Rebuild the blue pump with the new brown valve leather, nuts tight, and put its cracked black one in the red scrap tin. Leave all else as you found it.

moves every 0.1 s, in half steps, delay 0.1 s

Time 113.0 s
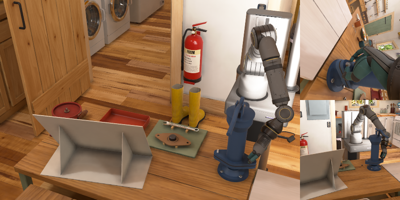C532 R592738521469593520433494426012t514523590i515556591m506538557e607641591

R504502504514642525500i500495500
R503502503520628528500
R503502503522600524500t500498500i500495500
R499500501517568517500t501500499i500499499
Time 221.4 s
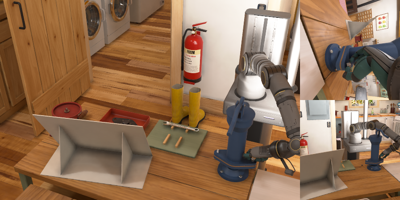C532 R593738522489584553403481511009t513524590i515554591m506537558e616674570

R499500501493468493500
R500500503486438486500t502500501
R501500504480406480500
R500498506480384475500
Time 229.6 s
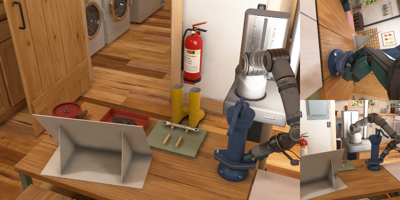C532 R592738521477590536406489467011t514522590i515553591m506538553e617650581

R506500506503348486500t501502499i500502500m500499503
R504502507513348498500
R504502507519348513500
R504504507522354527500
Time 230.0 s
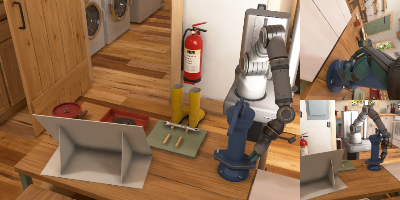C532 R592737520462592513457494410010t515523590i515554591m506537555e614637595

R503506506522364535500t500503501i499497501m499500507e465478533
R503506506516394532500t500500501i500496501
R500506503510428524500i500495500
Rt500500499i500499499
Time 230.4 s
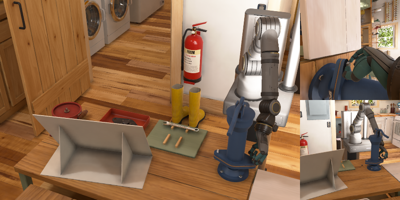C532 R592738520446584489523503403007t515524591i515552592m505536561e609635599

Rt500504498i500497498m500500499
R500502500500498500500t501507498i501495498m500500497
R497500500499512496500t500508497i501494497
R497500500497544483500t500504499i500497499m500500497
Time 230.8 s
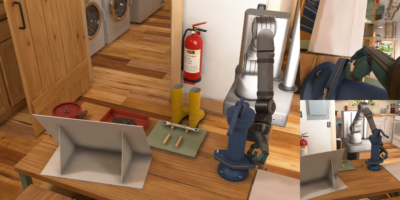C532 R592738520445582484533504406004t515527590i515550591m505536560e608635599

R497500500494578472500t500504498i500496498m500500497
R497500500488604463500i501496498
R497500500484616465500t501505499i501494498m500500497e525516474
R497498500483624475500t501506498
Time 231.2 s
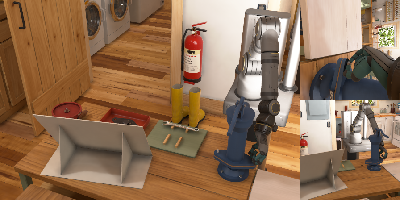C532 R592738520452587498504500400003t514527589i515550591m505536557e613635598

R499498501486628486500t501507498m501500498
R500500503491630494500t501508497i501494497m501500498
R500500503496630501500
R501500501503630511500
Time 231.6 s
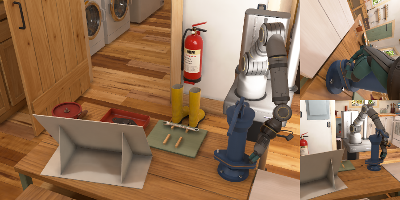C532 R592738521469593519435494424003t515527590i515548591m506536554e616642589

R501500501510628521500m500501499
R500500500517624525500
R499500499522616527500
R499500499519588521500
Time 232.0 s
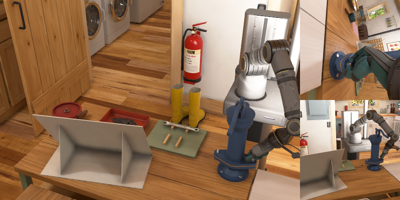C532 R592738522479590538405489472003t514527590i515548591m506537553e618654579

R497500500513556513500t502506498i501495497
Rt501502500i500498499
R497498500503512503500t501499500i500500499
R497498500503506503500t501498500i500501499
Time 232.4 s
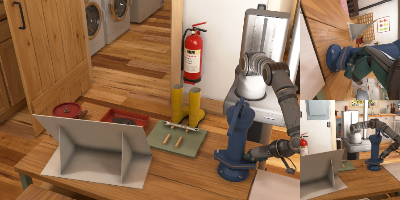C532 R593738522489585552402482509003t512528590i515549592m506537553e618672570

R497498500501502501500t501497500i500502499
R497498500496476496500t501497501i500502500
R499498501486444489500t501496500i500503500e510396541
R500498503480414480500t501496501
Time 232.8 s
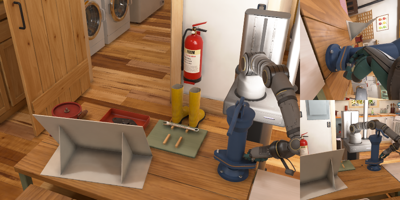C532 R593738522488585552402481509007t513525589i515551591m506537553e618672570

R500500506480388475500i500501500
R500500506483370472500
R502500507493356476500t500501500i499501500m500500502
R504500507503348486500t501502500m500499505
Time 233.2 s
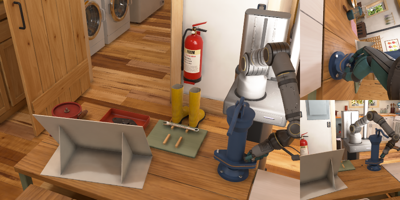C532 R592738521474592531413491452012t513521590i515553591m506537553e617646585

R507502507513346498500t501503499
R506502506517348511500t500503500i500501500
R507504504523352525500
R506506506522362535500t500500501i500497500m499500505
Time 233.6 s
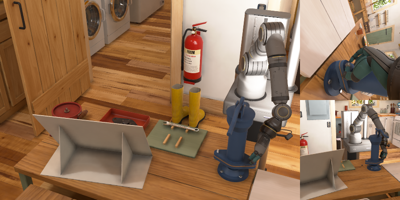C532 R592737520460591510464495407009t514524590i515554591m506536558e614638594

R503506506516390532500t500499500i500495500
R499506504509424525500
R499502501t500501500i500499500
Rt500504499i500498499m500500499
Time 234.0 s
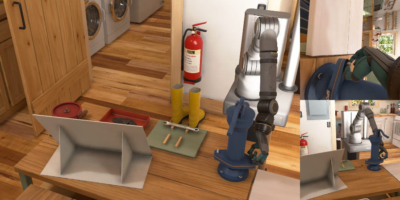C532 R592738520445582486529503404008t514523590i515551592m505536562e609634599

R499502499500496500500t501507498i501496498m500500497
R497502500500510497500t501508497i501493497
R496500499498540484500t501504499i501496499m500500497
R496500499494574472500t500502500i500498500m500500497e535508487
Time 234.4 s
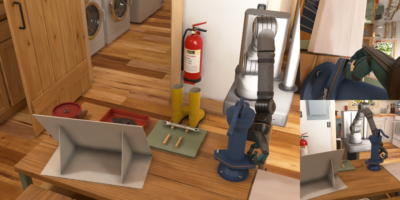C532 R592738520445582484533504406004t514527590i515550591m505536560e609635599

R497500500488602463500
R497500500484616462500i500498499m500500497
R496500501484624473500t500504499
R496502501487628485500t501505498i501497498m500500497
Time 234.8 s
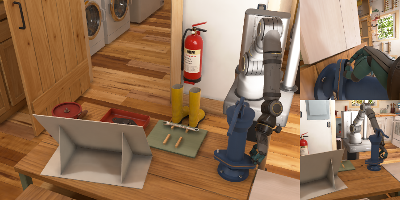C532 R592738520456590502490497401005t514526590i515549591m505536557e614636597

R497502503491630494500t501506497
R500502503496632501500t501507497i501496499m500501498
R501502501502630510500t501508497
R501500501509628520500i500496499m500501499
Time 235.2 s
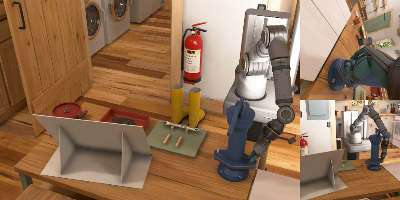C532 R592738521470593521430494429004t514526590i516548590m505536554e617642589

R501500499517624525500
R499500499522618527500
R499500499520590520500
R499500501513558513500t503506497i501497498
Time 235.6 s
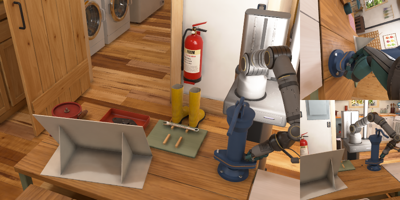C532 R592738522481588543402486485004t513527590i515548591m505537553e619660576

R499500501t501502499i500498499
R499500501504514504500t500499500i500500499
Rt500498501
R497500500503506503500t500497501i500501500
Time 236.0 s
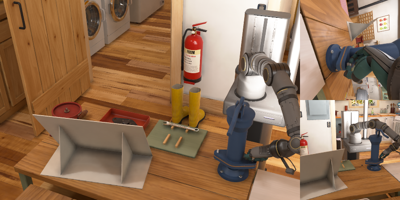C532 R593738522489585552402482509004t513527590i515549591m505537553e619672570

Rt501496501i500502500
Rt501495501i500503500
Rt501495501
hold
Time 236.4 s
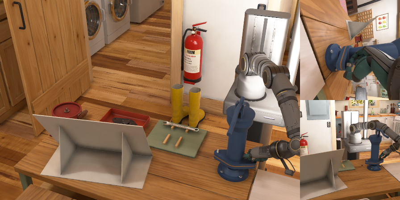C532 R593738522489584553403481511008t512524590i515552591m505537553e618674570

Rt501496501
R499500501
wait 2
R499500501493468493500
R499500501484438487500
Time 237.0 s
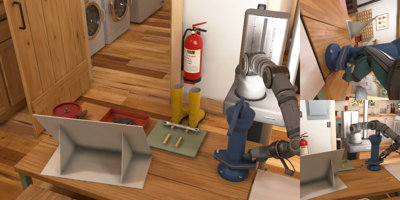C532 R593738522489584553403481511012t512521590i515553591m505537553e619674570

R499500504479406479500
R500500506480384475500t502499501e500342592
R501500504486366472500t501500501
R503500506494354477500
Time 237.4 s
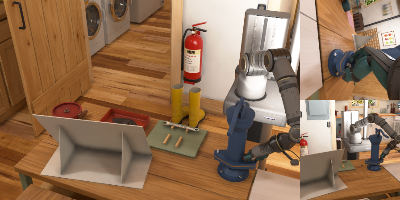C532 R592738521478589539404488475013t513520590i515553591m505537553e619656578

R503500506503348486500t500501500
R506502506513348498500t500503499i499501500m500499504
R507504507519350513500i499502500m500499506
R507504507522354527500t501503500m500499506
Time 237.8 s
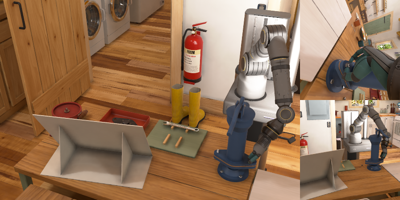C532 R592737520462592513457495410011t514522590i515553591m505537555e615637594

R504506507520366534500i500498500m500500506
R503506506516394532500t501505500i501496500
R501506504510428524500
R500502500503460514500t500504500i500496501
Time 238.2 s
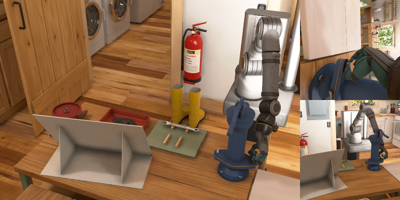C532 R592738520447585492517501401008t515524591i515553591m505536561e612635598

R499502499500482506500t500498500i499500500
R499502499500496500500t500501499i500498499m500500499
R497502500500510497500t500504497i501496497m500500497
R499500499498540484500t500506497i501494497e521504493
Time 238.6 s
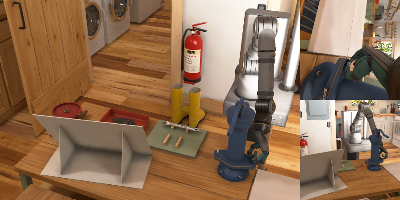C532 R592738520445582484534504406006t515526591i515551591m505536562e610634599

R497500500494574472500m500500497
R497500500488602463500t501505498i501494498m500500497
R497500500484616462500
R497500500484624473500m500500497
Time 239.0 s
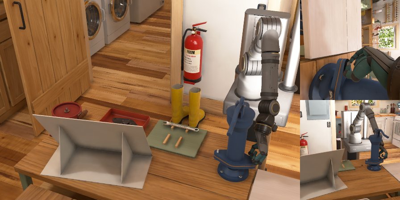C532 R592738520451587497505500400003t515527589i515549590m505536558e614635597

R499500501487628485500t501506498
R500500503491630494500m500500497
R500500503496630501500t501507497
R501500501502630510500m500501498
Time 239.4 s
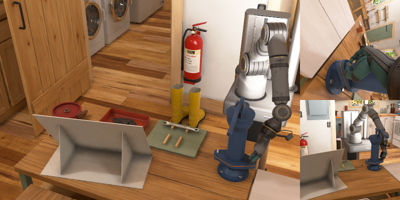C532 R592738521467593517443494418004t515526590i515548591m505536555e617640592

R501500501509628520500
R500500500517624525500m500501499
R499500499522618527500i501495497
R499500499519590521500
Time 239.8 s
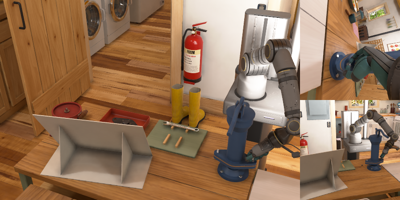C532 R592738522478590537405489470004t514527590i515548591m505537553e620654579

R499500501513558513500t501506498i501495497
R499500501507530507500t501502500i500498499
R497500503504514504500t501499501i500499500
R497500500503508503500t501498500i500501500
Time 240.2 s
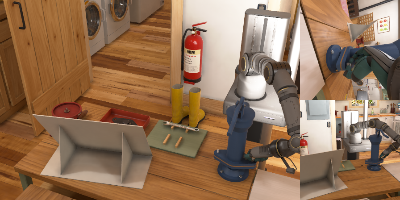C532 R593738522488585551402482508004t513527589i515549591m505538553e619671571

R497500500501502501500t501497500i500502499
R497500500496478496500t501496501i500502500
R499498501487446490500t501496501i500502500
R500498503481416482500t501496501
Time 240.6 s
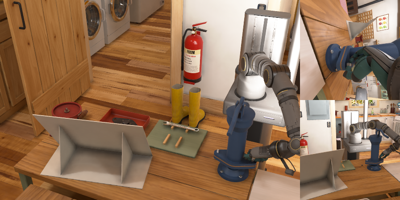C532 R593738522489585552402481509006t513526589i515551591m505538553e619672570

R500500506478390476500t501496501e504346588
R500500506483372472500
R500500506493358476500
R503500506501350484500t500501501i500502500m500499502
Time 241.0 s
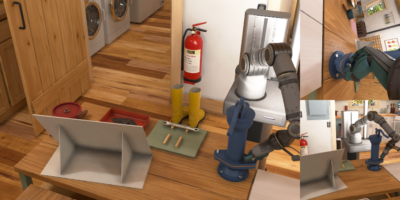C532 R592738521476591534408490462011t514522590i515552592m505538553e619651581

R506500506511346497500t500503500m500500505
R507502504517348508500m500500505
R509504506520354522500m500500503
R504506507520362534500t500501500i500498500m500499506
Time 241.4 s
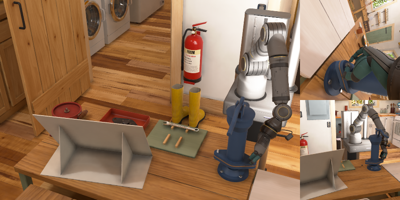C532 R592737520459591508471495404010t514523590i515554592m505537557e616636596

R504506507517388534500t500500501i500495500
R501506504510420527500m500500504
R499504501504454516500t500501500i500499500
R497502500t500504499i500498499m500500499
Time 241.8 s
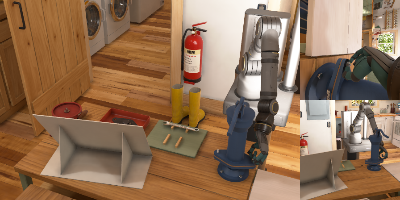C532 R592738520446583489525503403008t514524591i515551592m505536562e612635599

R497502500501494501500t501507498i501496498m500500497
R499500499500506497500t501508497i501494497
R499500499498534487500m500500497e518504493
R499500499494568475500m500500497
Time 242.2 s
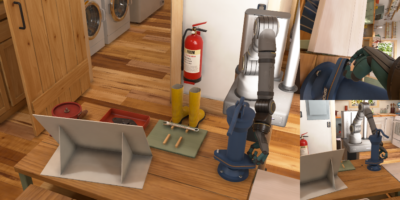C532 R592738520445582484533504406004t515527590i515550591m505536560e610635599

R497500500490596465500t501504498i501495498
R499500501485614461500t500505498m500500497
R497500500484622470500i501494498
R499500501487628482500t500507497i501494497m500500497
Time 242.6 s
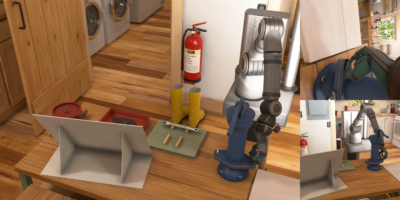C532 R592738520455589501494498400003t515527590i515549591m505536557e615636597

R499500501490630493500
R500500503493632499500m500500498
R501500501500632508500t501507497m500501498
R501500501507630518500
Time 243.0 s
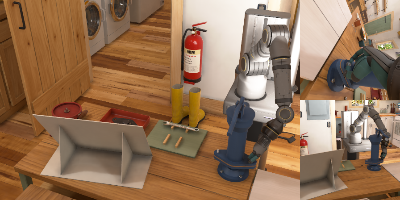C532 R592738521469593520433494426004t514526590i515548591m505537554e619641590

R500500500516626524500
R499500499522622527500
R500500500521598521500t502508497
R500500500516564513500i501496498
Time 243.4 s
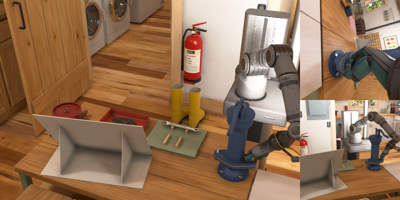C532 R592738522480589542403487482004t513526590i515548591m505537553e621658576

R499502501509534506500t502504499i501498499
R499500501504516504500t500499500i500499499
R499500501503508503500t500498500i500500499
R499500501501506501500t500497500i499501499
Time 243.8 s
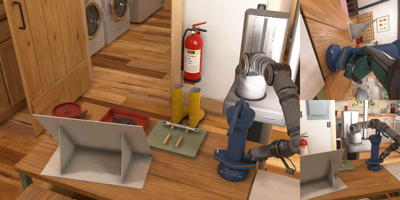C532 R593738522488585552402481509004t513527590i516549591m505537553e620672570

Rt501496501i500502500
Ri500503500
Rt501496501
hold
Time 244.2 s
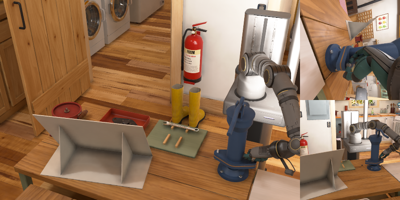C532 R593738522489585552402481511008t513524590i515551591m505537553e619673570

hold
Rt501497501
hold
R499500501497482497500
R499500501490452490500
R500500503483422483500t501499500
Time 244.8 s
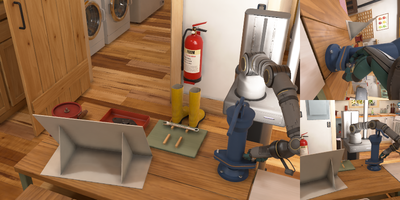C532 R593738522489585552402481510011t513521590i515552591m505537553e619673570

R501500504480394475500e508346583
R500500506483372472500
R503500506491358475500t500500501
R503500506498350482500t500503500i499502500m500499504
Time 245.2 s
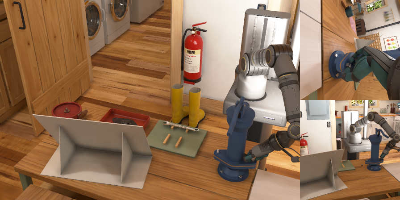C532 R592738521477590536407490465012t513521590i515552591m505537553e620652580

R506502506508348494500m500500505
R506502506514348505500t501503500m500500505
R507504507520352520500m500500504
R506506508522360532500t501500501i500500501m500499505e458474537
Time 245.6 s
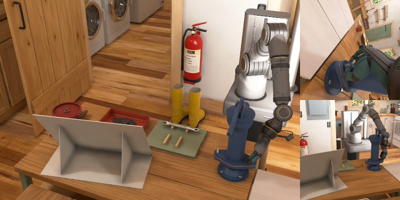C532 R592737520462592512458494409010t514523590i515554591m505537557e617638594

R504508507519382535500i500496501e448484525
R501506504512414528500t500499500m500500503
R500502500504448518500i501495500
Rt500502499i500499499
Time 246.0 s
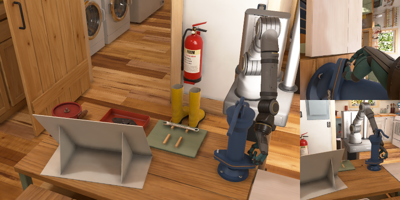C532 R592738520446583489523503403009t514523591i515552592m505536562e611635599

R499502499500492503500t501505499i501497498m500500499
R499502499500502497500t501508498i501495497m500500497
R497500497498528490500t501508497i501494497
R496500499495562476500m500500497
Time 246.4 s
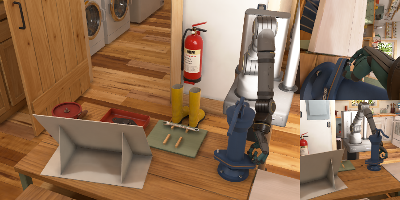C532 R592738520444582484533504406005t515526590i515550591m505536561e609634599

R496500499491592466500t500505498i501495498m500500497
R497500500485612461500t500503499
R497500500483620469500t500504499m500500497
R497500500486626480500t500505498i501495497
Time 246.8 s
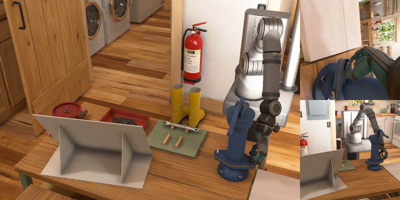C532 R592738521456590503488498401004t515527589i516549591m506537557e616636596

R499500501490630490500t501506498m500500497
R500500503494630497500i501496498
R501500501499630507500t501507497
R501500501506630517500m500501499
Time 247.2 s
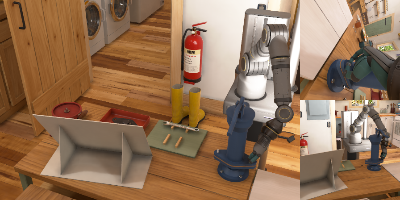C532 R592738521470593522429494430004t515526590i516549590m506537554e619643588

R500500500513626524500i500496498m500501499
R499500499522622527500
R499500499522604524500
R499502501517572517500
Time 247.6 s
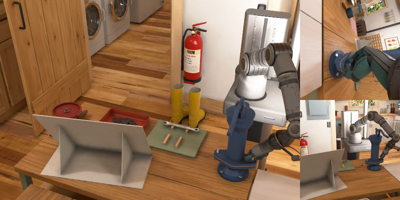C532 R592738522480589541403488479004t514526590i515549591m506537553e620657577

Rt501504499i501498499
R497500503504518504500t501500500i500499500
Rt501498501i500500499
R497500503501506501500t500497501i499501500
